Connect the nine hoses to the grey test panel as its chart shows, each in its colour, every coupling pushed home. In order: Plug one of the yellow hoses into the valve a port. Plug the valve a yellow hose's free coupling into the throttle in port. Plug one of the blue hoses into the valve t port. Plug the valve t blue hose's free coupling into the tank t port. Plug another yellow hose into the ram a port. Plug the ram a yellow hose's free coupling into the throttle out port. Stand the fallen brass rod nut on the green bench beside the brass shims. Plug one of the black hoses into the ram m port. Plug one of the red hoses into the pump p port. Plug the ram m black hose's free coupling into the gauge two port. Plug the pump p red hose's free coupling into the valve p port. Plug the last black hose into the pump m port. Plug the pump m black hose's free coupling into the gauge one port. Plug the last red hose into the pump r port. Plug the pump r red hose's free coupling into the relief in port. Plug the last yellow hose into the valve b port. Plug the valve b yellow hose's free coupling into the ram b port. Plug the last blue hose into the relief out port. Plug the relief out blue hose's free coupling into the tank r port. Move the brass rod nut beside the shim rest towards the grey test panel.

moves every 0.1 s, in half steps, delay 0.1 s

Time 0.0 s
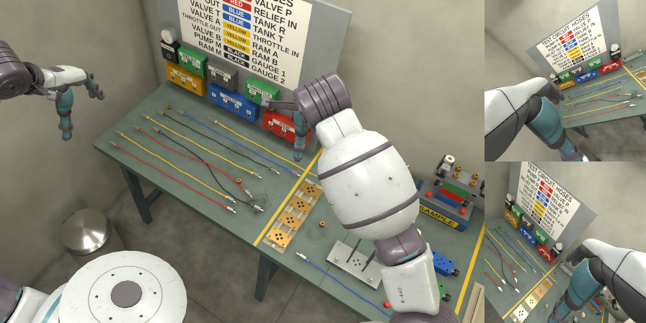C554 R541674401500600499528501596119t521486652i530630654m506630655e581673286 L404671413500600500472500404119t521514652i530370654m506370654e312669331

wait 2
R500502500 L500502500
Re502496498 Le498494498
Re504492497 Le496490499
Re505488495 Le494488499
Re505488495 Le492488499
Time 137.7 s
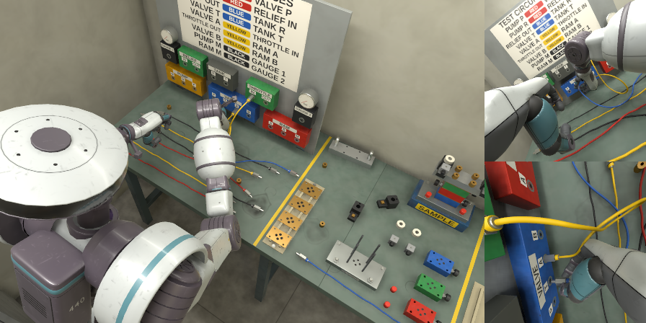C554 R480793533488535593526592469001t521543653i524572655m509556579e488781385 L429777486524591535449542425019t524469634i525414635m509446592e346805376

R505500507
R505500507
R506500509
R508500509e509492507
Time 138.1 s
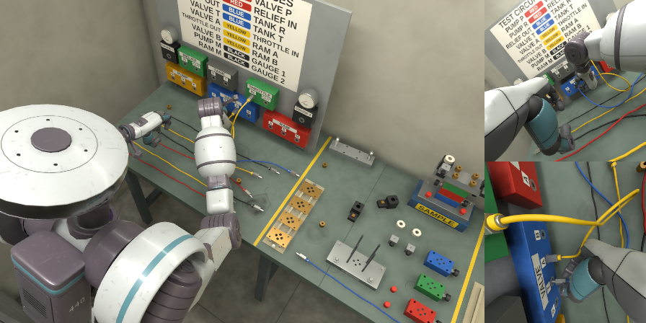C554 R481793534488535593526591469001t521543653i524572655m509556579e488780386 L429777486524591535449542425019t524469634i525414635m509446592e346805376

R508500511e511492506
R508500513e509492507
R500500500e498502498
hold
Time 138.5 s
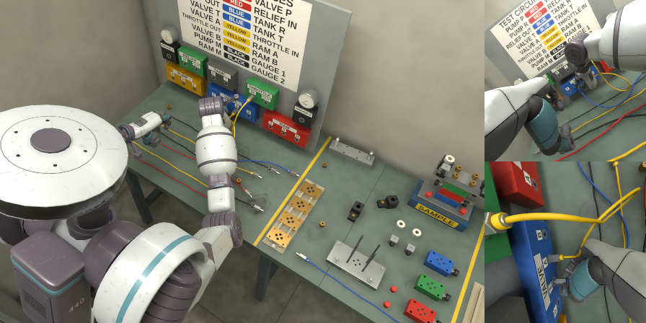C554 R482793535488535593526591469001t520543653i524572655m509556579e489779387 L429776486524591535449542425019t524469634i525414635m509446592e346805376

hold
Rt503522492
hold
hold
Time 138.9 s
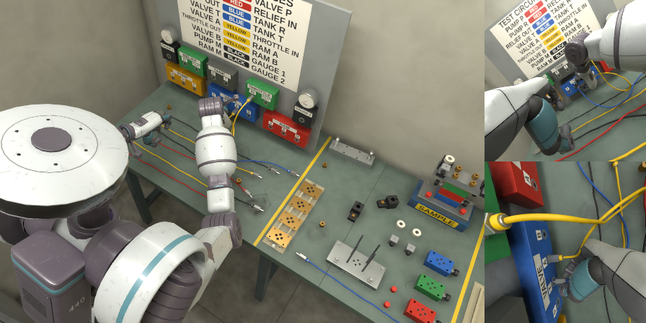C554 R482793535488535593526591469001t521542653i524572655m509556579e489779386 L429777486524591535449542425019t524469634i525414635m509446592e346805376

hold
hold
Rt504527490i505472488
Rt506542480i508459478m500500501
Rt507547476i509454473
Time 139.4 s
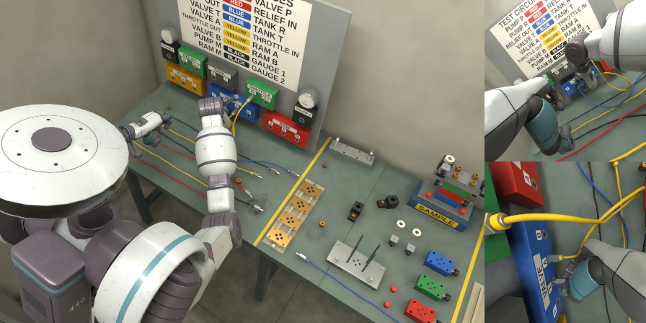C554 R482793535488535593526591469001t521543653i525572655m509556579e489780386 L430777486524591535449542425019t524469634i525414635m509446592e346805376

R500496500t507547475i508453472m500500499
R501496504i509453472m500500499
R503496508
R506496513i510452471
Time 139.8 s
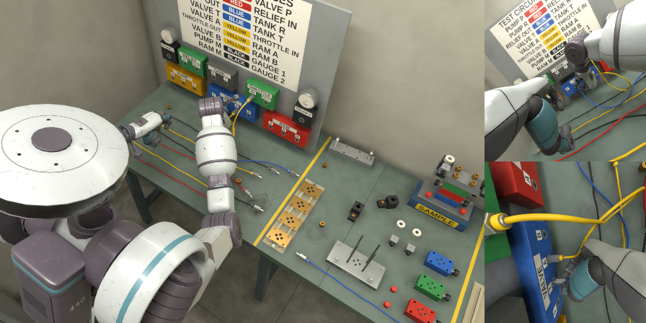C554 R482793535488535593526591468000t520545652i525573655m509556579e489779386 L430777486524591535449542425019t524469634i525414635m509446592e346805376

R507496517e510486511
R507496519e512486512
R510494523e508484515
R512496524e506484515
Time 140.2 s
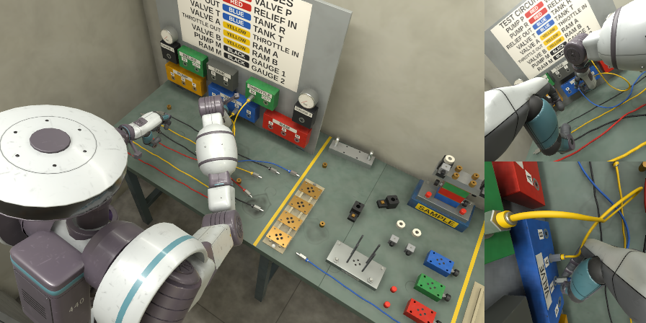C554 R482793536488536593526591468000t518547651i524575655m509556579e490778388 L429776486524591535449542425019t524469634i525414635m509446592e346805376

R512494526e506482515
hold
R509498521
hold
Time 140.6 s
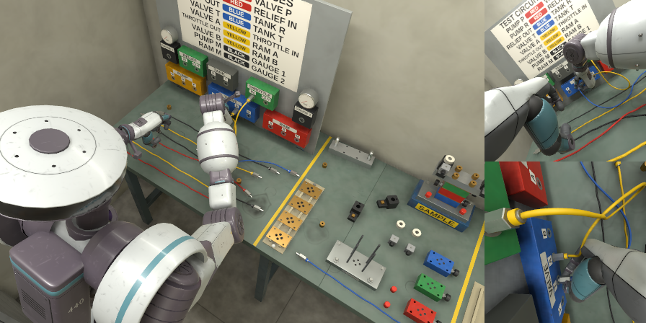C554 R483792538489536593525591468000t514551650i523578656m509556579e490776389 L429776486524591535449542425019t524469634i525414635m509446592e346805376

hold
hold
hold
hold
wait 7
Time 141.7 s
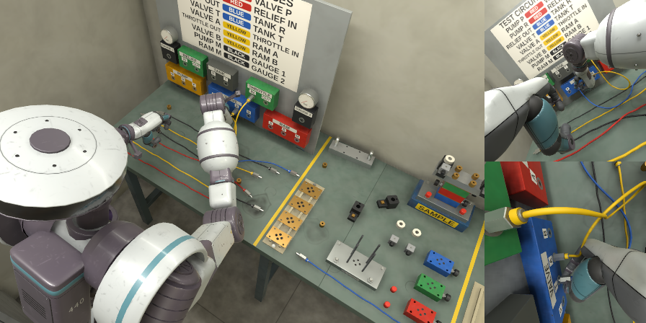C554 R483792538489536592525591467000t514551649i523578656m509556579e490776390 L429776486524591535449542425019t524469634i525414635m509446592e346805376

hold
Lt500502504i500496506m500500505
Lt500513514i500483516m499496524
Lt501529519i501468518m498471550
Lt501535514i504464510m499441553
Lt499529504i506479503m500431534
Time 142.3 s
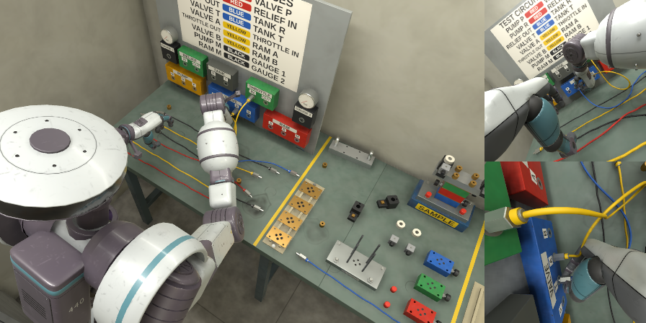C554 R483792538489536592525591467000t514551649i523578656m509556579e490776390 L429776486524591535449542425045t524483648i525395652m507441621e346805376

Lt497515499i507493500m503457510
Lt497508498i505497499m502478500
Li503497499
Lm500495500
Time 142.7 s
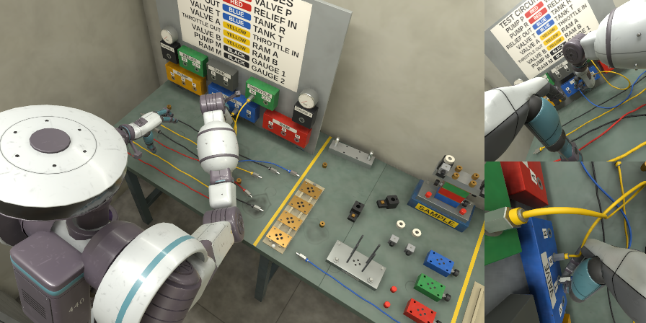C554 R483792538489536592525591467000t514551649i523578656m509556579e490776390 L429776486524591535449542425119t522512652i533372654m509373654e346805376

Lt500501500
hold
R500502502500500500500
hold
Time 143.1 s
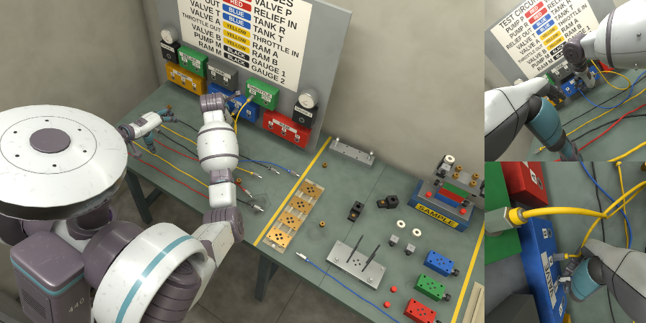C554 R483792538489536592525591467000t514551649i523578656m509556579e490776390 L429776486524591535449542425119t522514652i534370653m509370654e346805376

hold
R503500506
hold
R500502502500500500500
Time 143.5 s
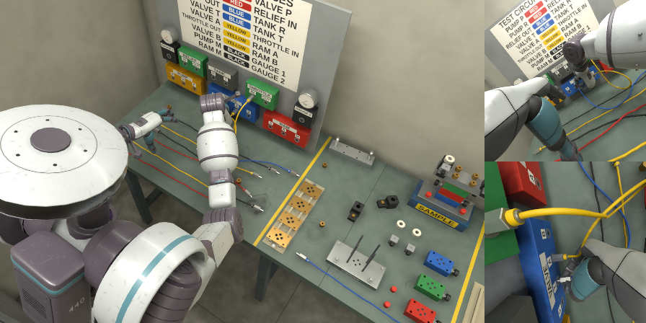C554 R483793537489537592525591467000t514550650i524577655m509556579e490776389 L429777486524591535449542425119t522514652i534370653m509370654e346805376

hold
hold
R500500502
hold
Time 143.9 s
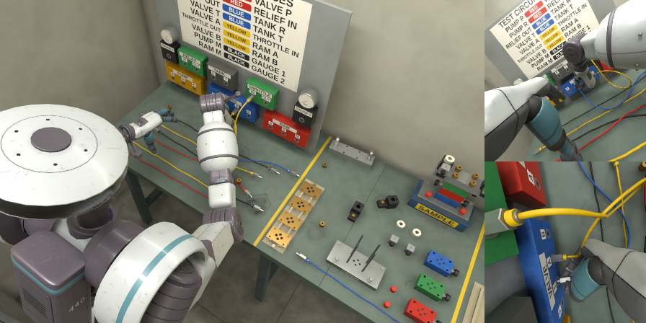C554 R483793537489537592524591466000t514550650i524577655m509556579e490776389 L429777486524591535449542425119t522514652i534370653m509370654e346805376

R500500500500500500500
hold
hold
hold
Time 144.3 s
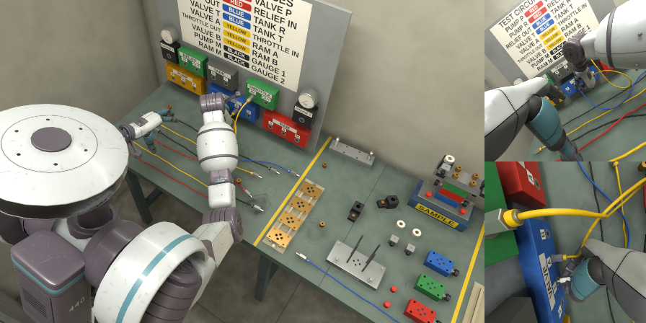C554 R483793537489537592524591466000t514550650i524576655m509556579e489777389 L429777486524591535449542425119t522514652i534370653m509370654e346805376

R504498512502498500500t513538481i510451473 Lt500492501i500506501m500503500
R505494519506496497500t510523491i506464484m500498503 Lt500489501i500509501m500507500
R507494519t509498501i501490496m500499505 Lt500487501i500511501m500510500
Rt509484503i499506499m500499512 Lt500489500i500510500m500510500
Rt509482503i499507499 Lt500489500i500510500m500510500
